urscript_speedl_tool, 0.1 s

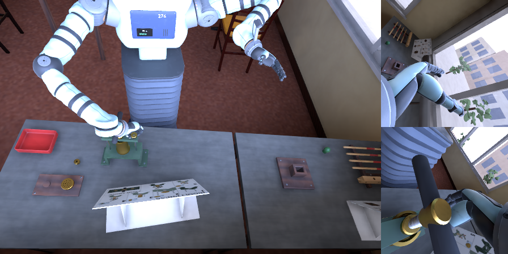R -137 857 497, 0 100 0, 80 0 59, 19, tips 14 24 104, 21 55 105, 6 56 105. L 341 477 566, -11 -17 -98, -92 -35 17, 81, tips 13 10 103, 18 -89 104, 3 -89 105. Base. Camera 1094, 11 83 54, 99 -13 0

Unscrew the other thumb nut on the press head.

speedl(in_tool([0.000, 0.000, 0.000, -0.01, -0.01, -1.98]), a=5) # right
rq_move(243) # right
set_thumb([0.000, 0.000, 0.000]) # right
set_index([0.000, 0.000, 0.000]) # right
set_middle([0.000, 0.000, 0.000]) # right
speedl(in_tool([0.000, 0.000, 0.000, 0.00, 0.00, 0.00]), a=5) # left
rq_move(0) # left
set_thumb([0.000, 0.000, 0.000]) # left
set_index([0.000, 0.000, 0.000]) # left
set_middle([0.000, 0.000, 0.000]) # left
set_base([0.000, 0.000, 0.00])
